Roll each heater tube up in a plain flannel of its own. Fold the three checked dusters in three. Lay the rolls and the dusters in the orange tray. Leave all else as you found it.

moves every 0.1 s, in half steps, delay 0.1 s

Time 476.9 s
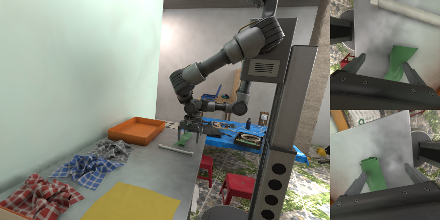C512 R557607551505600498594495466105e630551548 L544607513505600498406505534105e521511463

R500518500 L499518498
R498516501 L502518499
R500516500 L501514502
R500512500 L500512500
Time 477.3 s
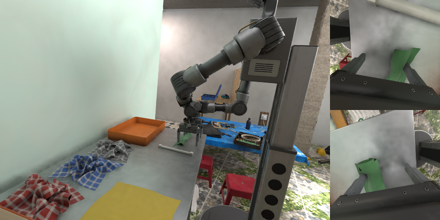C512 R557611551505600498594495466105e630552551 L544611513505600498406505534105e522513463

R500508500 L500508500
hold
hold
hold
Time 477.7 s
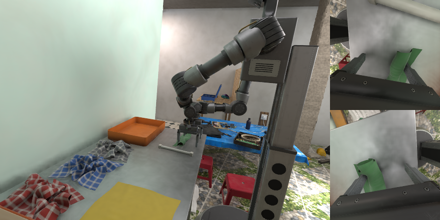C512 R557612551504600498594496466105e630552552 L544612513505600499406505534105e523514463

R500504500 L498502501
R498504501 L496502501
R496502501 L494502502
R494502502 L493502503
R493502503 L490502502
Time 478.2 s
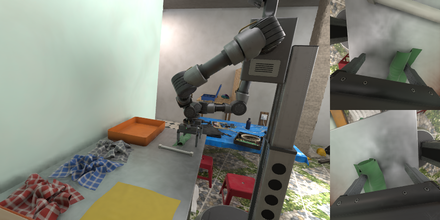C512 R556612552504600498594496466105e629552552 L543612513505600499406505534105e523513463

R493502503 L488502503
R493502503 L488502503
R491504504 L489502504
R491504504 L487502505
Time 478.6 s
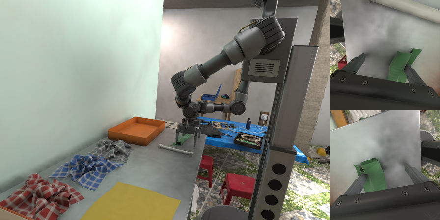C512 R554612552504600498594496466105e627551553 L541612514505600499406505534105e522513464

R491502504 L487502505
R491502504 L488502503
R490504502 L489502504
R492504501 L489502504
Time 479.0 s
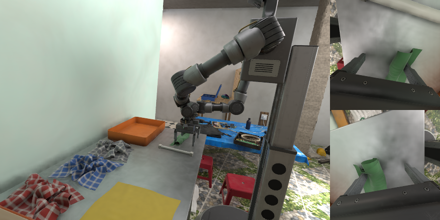C512 R552612553504600498594496466105e625551553 L538612515505600499406505534105e522512464

R493502503 L491502504
R493502505 L493502503
R494504502 L493502503
R496504501
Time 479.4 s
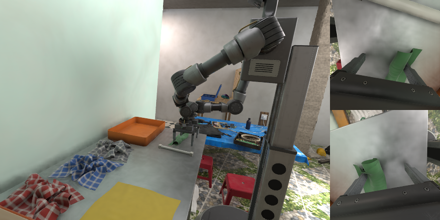C512 R551612554504600498594496466105e624551554 L536612515505600499406505534105e522512465

L496502501
L498502501
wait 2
R501500502 L499500498
R501496504 L499496498
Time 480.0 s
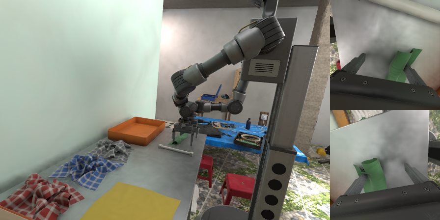C512 R551612554504600498594496466105e623551554 L536612515505600499406505534105e522512465

R502494506 L499494496
R501494508500500500497 L499492496500500500497
R501496508 L497494497
R499498509 L496498500500500500497
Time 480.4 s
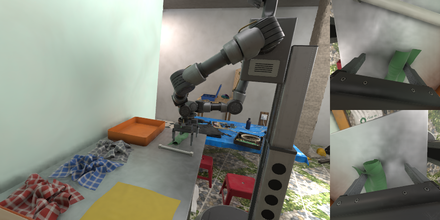C512 R551611555504600498594495466102e623551553 L536611515505600499406505534102e521511464

R497500510500500500497 L493500499
R493500509 L491500499501500502497
R493500509501500502497 L489502500
R493500509 L490502502501500502497
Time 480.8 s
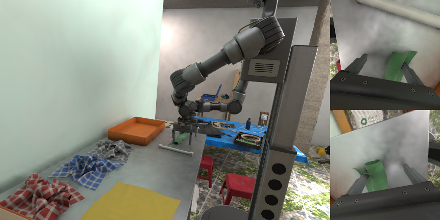C512 R550611557504600498594495466096e623550554 L534610515504600499406504534096e521511464

R493502509501500502497 L490500502
R490502508501500502500 L490500502501500502497
R491500506501500502497 L490502502
R491500504501500502500 L491502504501500502497
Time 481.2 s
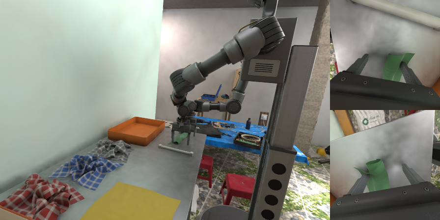C512 R548611559503600499594497466090e621550556 L532611515503600499406503534090e521511464

R490500502501500502497 L491500504
R491500504501500502500 L491500504501500502497
R491500504501500502497 L491500504501500502500
R491502504501500502500 L491500504501500502497
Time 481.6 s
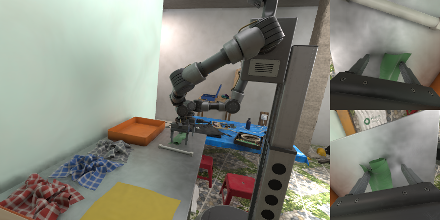C512 R546611560501600499594498466084e620550557 L530611516502600500406502534084e521510464

R491502504501500502497 L491500504
R491500504 L493502503501500502497
R493500503501500502497 L493502503
R494500500 L494500502501500502497
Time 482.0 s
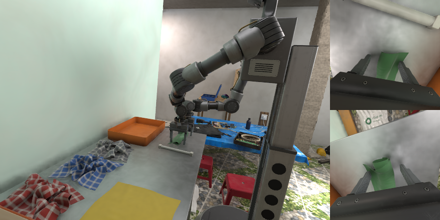C512 R544611560501600500594499466081e619550558 L528611517501600500406501534078e521510465

R496500501500500500497 L496500501
L498500501500500500497
R498500501500500500497
L498500501500500500497
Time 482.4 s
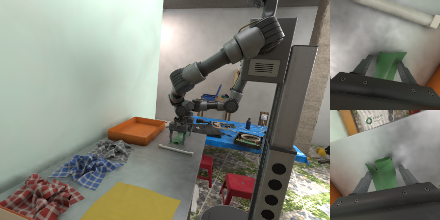C512 R543611561500600500594500466072e618549559 L527611517500600500406500534072e521510465

R500500500500500500497
L500500500500500500497
R502500499500500500497
L500500500500500500497
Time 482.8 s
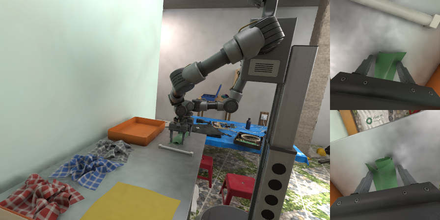C512 R543611561500600500594500466066e618549559 L527611517500600500406500534066e521510465

R500500500500500500497
L500500500500500500497
R500500500500500500497
L502500499500500500497
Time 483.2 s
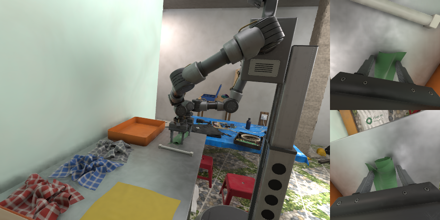C512 R543611561500600500594500466060e618549559 L527611517500600500406500534060e521510465

R500500500500500500497
L500498500500500500497
R500500500500500500497 Le498492505
L500500500500500500497
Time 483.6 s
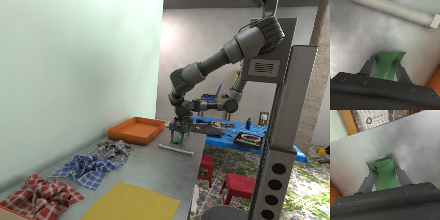C512 R543611561500600500594500466054e618549559 L527611517500600500406500534054e520509465

R500500500500500500497
L500500500500500500497
R500498500501500502497
L499500498500500500497
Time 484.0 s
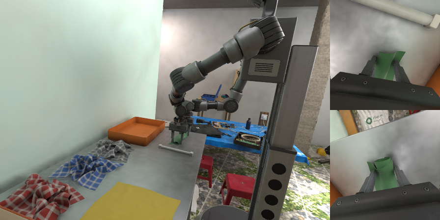C512 R543611561500600500594500466051e618549559 L527611517500600500406500534048e520509466

R500500500500500500497
L500500500500500500497
R500500500500500500497
L500500500500500500497
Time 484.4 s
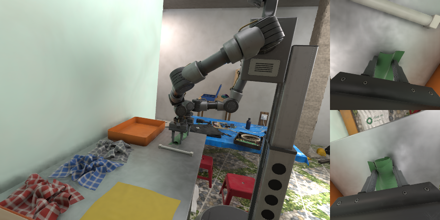C512 R543611561500600500594500466045e618549559 L527611517500600500406500534042e520509465

R500500500500500500497
L502500499500500500497
R500500500500500500497
L500500500500500500497
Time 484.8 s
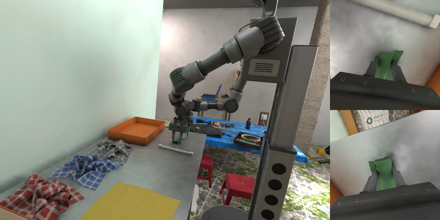C512 R543611561500600500594500466036e618549559 L527611517500600500406500534036e520509465

R500500500500500500497
L500500500500500500497
R500500500500500500497
L500500500500500500497
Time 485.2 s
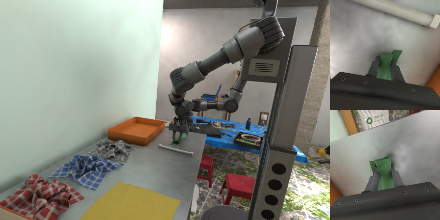C512 R543611561500600500594500467033e618549559 L527611517500600500406500534030e520509465

R500500500500500500497
L500500500500500500497
R500500500500500500497
L500500500500500500497
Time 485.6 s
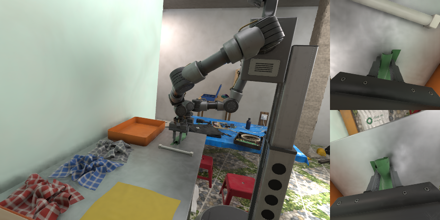C512 R543611561500600500594500467028e618549559 L527611517500600500406500534026e520509465

R500500500500500500497
hold
hold
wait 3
Re509504494
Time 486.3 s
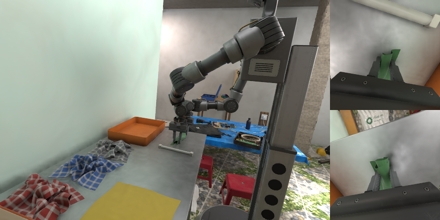C512 R543611561500600500594500467024e618549559 L527611517500600501406500534026e520509465

hold
R502500499
R502498499 L500498500
R501494502499500498500 L500496500499500498500
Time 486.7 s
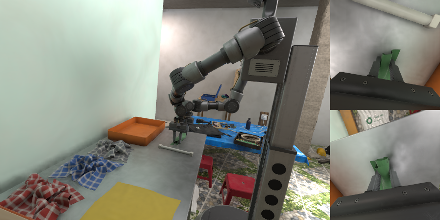C512 R543611561500600500594500467024e619550558 L527611517500600501406500534026e520509465

R500490500499500496500 L500490500499500496500
R500486500499502496497 L499486498498500494497
R500484500499502496500 L499484498498500494500
R502484499500500494500 L502484499498500494500
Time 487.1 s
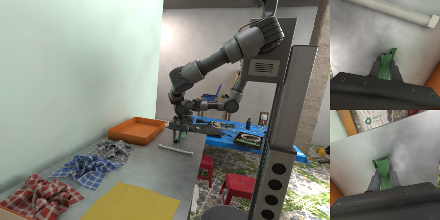C512 R543609561502600499594498466024e618549557 L527609517503600500406502534024e520508465

R503486501499498492500 L502486499497500493500
R500486500496500491500 L502486499496500491500
R502484499496500489500e485494491 L502484499496500489500
R502484499497500486500 L502484499495500487500
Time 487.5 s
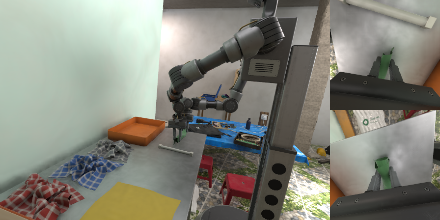C512 R544606561508600496594491466024e615548554 L527606517509600498406509534024e519506467

R504484499497500486500 L504484499495500487500
R504486499496500489500 L504486499496500489500
R502488499496500491500 L501490497496500491500
R502492499497500493500 L501494497497500493500
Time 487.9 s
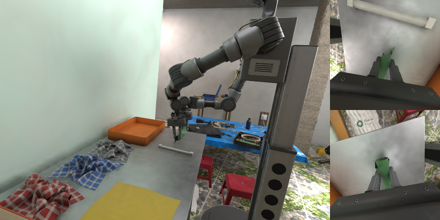C512 R544603560516598494593483467024e611547552 L528603517517598495407517533024e519504469

L502496499
hold
hold
hold
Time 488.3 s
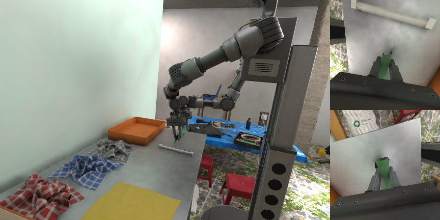C512 R544602560519598492592479467024e610546552 L528602517520598493408521533024e519504470

hold
R500502500501500497500 L500504500499500498500
R499506503500500496500 L498508501498500494500
R499510503497500493500 L498512501497500493500
R498514501496500491500 L497514499497500493500
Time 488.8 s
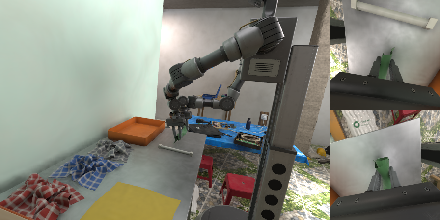C512 R544603560521597493592478467023e609546553 L528603517522597493408523533024e519504471

R498514501 L497512499497500493500
R496510501499500496500 L496510500
R494508502 L494508500
R494506502 L494506500
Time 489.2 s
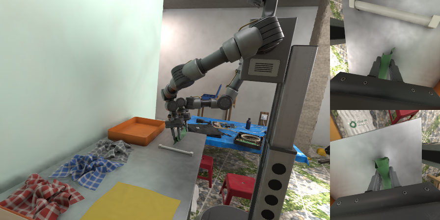C512 R543606560526596490590472467023e605544554 L527606517526596491410528533024e523505475

R493506505501500502500 L493506503
R491506506 L491506504501500502500
R491506504501500502500 L491506504
R491504504501500502500 L490506502499500503500
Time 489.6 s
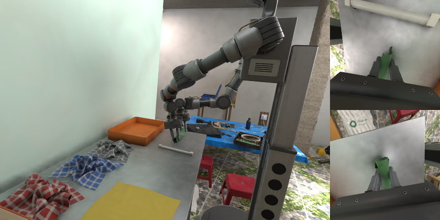C512 R542607561525596490591473467023e603544555 L525607518526596492410527533024e524505477

R493504503501500504500 L492506501500500504500
R493506503502500506500 L492504501
R493506503502500506500 L493504503502500506500
R491506504503500507500 L491506504503500507500
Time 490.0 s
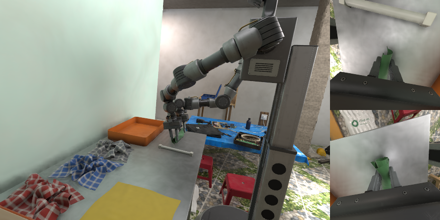C512 R540608562522597491591476467023e603544556 L523608518523597492409525533024e524506478

R491506504504500509500 L491506504504500509500
R493506503504500509500 L493504503504500509500
R493504503504500511500 L493504503504500511500
R494504502504500511500 L494504500504498511500
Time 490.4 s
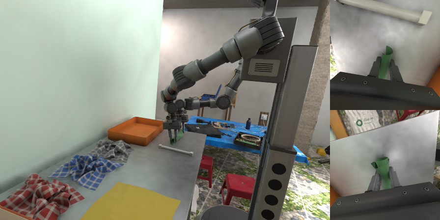C512 R538609562517598493592481467023e605544557 L522609519518598494408519534024e523506476

R494504502504500511500 L494506500504500511500
R494504502505500513500 L494506502505500513500
R494506502506500515500 L494504502503500514500
R494504502503500514500 L496504501505500513500
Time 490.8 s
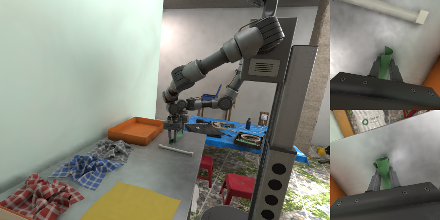C512 R537610563507600498594492466023e610546559 L520610519508600498406508534024e522507471

R496504501503500512500 L498504501504500511500
R498502501503500507500 L498502501503500507500
hold
hold
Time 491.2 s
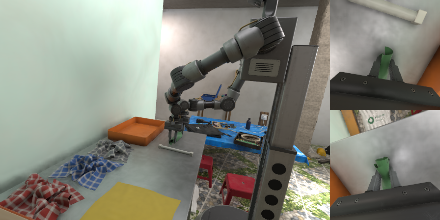C512 R536611563500600500594500466023e612547560 L520611519500600500406500534024e521507469

R500500500500500500507 L500502500500500500506
hold
hold
hold
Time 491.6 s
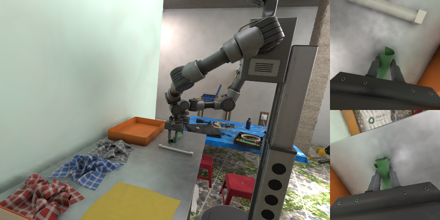C512 R536611563500600500594500466030e613547560 L520611519500600500406500534030e521508469

R500500500500500500510 L500500500500500500510
hold
L500498500
R500498500 L500496500
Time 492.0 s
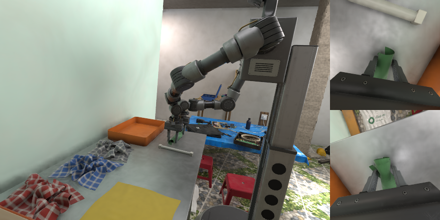C512 R536611563500600500594500466040e613547560 L520611519500600500406500534040e521508469

R500492500 L500492500
R500482500 L499480498
R501470502 L499468498
R501464502 L499462498
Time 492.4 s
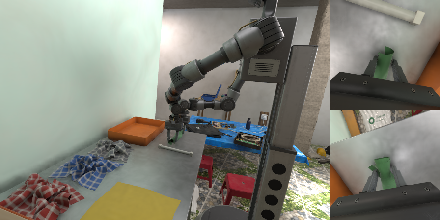C512 R536608563500600500594500466040e613548559 L520608519500600500406500534040e519506467

R501462502 L500462496
R503466501 L500470496500498500500
R503472503501500502500 L502480495500496500500
R504474505501500504500 L503484490500490500500e489488489
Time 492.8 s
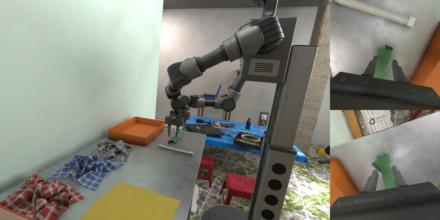C512 R536601564500600500594500466040e613548557 L520601519500600501406500533040e516503465

R506476509502500506500 L502486484500484500500
R507478508502500506500 L504486479499478498500
R510480509503500507500 L505488476499474498500
R511480511504500509500 L506488472500470500500
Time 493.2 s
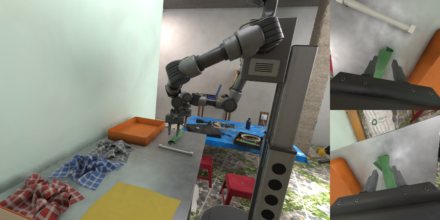C512 R538596565496600501594505466040e617549556 L520598515500600500402500521040e514502460

R511482511504500509500 L505490470500466500500
R512482513504500511500 L504490468500464500500
R512482513504500511500 L506492467500462500500
R513482512504500511500 L506494467499462498500
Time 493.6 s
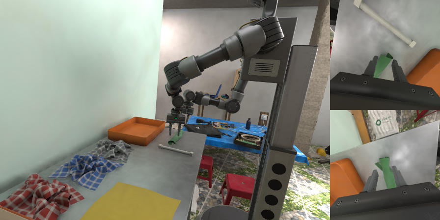C512 R540592568488599505593513466040e623550556 L521596509500600501400500496040e513503452

R513482512504500511500 L506494467499460498500e491496473
R513484510504500511500 L503494471500462500500e487486477
R513484510504500511500 L504494473500462500500e490490476
R512482508504500509500 L505498474500464500500
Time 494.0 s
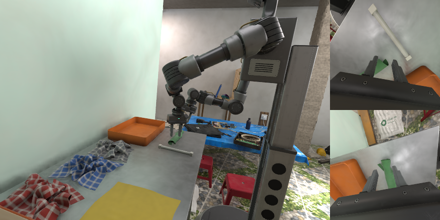C512 R543588570480598508592522467040e629552558 L522594502500600501406500467040e511502447

R511480506503500507500 L504500477500466500500
R513478506503500507500 L502502478499466498500
R515478505504500509500e528502510 L502504478499466498500e498498484
R515478505504500509500 L502508478500464500500e494492485
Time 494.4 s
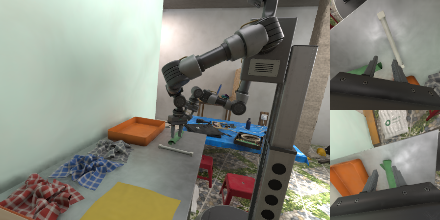C512 R546584572474596510590528468040e634552558 L523594497501600500417501444040e511503442

R517476506504500509500 L501510480500462500500e499500481
R517476504504500509500 L503512480500462500500e504510479
R516476502504500509500 L500514478500462500500
R518478501503500507500 L501514480500464500500
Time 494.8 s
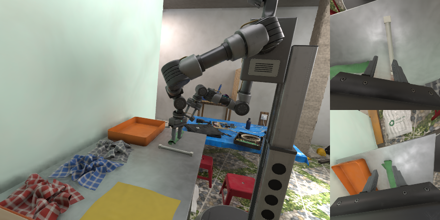C512 R549578573467593513588536469040e640552560 L523597492500600500436500423040e511504437

R516478502503500507500 L501514482500466500500
R514482503503500507500 L500512485500470500500
R512486502502500506500 L499510487500476500500
R509490501501500504500 L501508491500482500500
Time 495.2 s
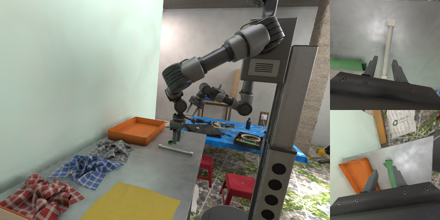C512 R552574573462591515586541469040e645552561 L523600489500600500456500410040e513507434

R506494500 L500504496500488500500
L501502497
hold
L500500500
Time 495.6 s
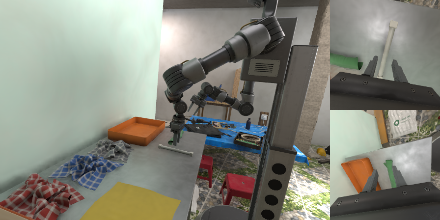C512 R553573573461591515585542470040e646552561 L524601488500600500463500407040e513508433

hold
L500500500
L500506500
L500514500
L500524500
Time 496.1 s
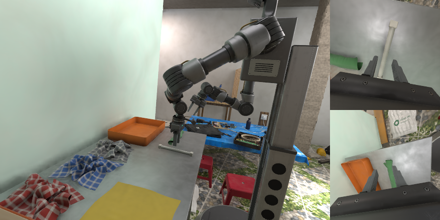C512 R553573573461591515585542470040e646552561 L523602488500600500463500407040e514508433

L500532500
L500534500
L500534500
L502526499
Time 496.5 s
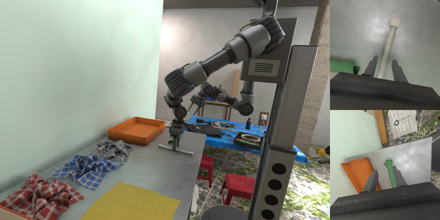C512 R553573573461591515585542470040e646552561 L523608488500600500463500407040e515511433

L500518500
L500508500
hold
L500500500
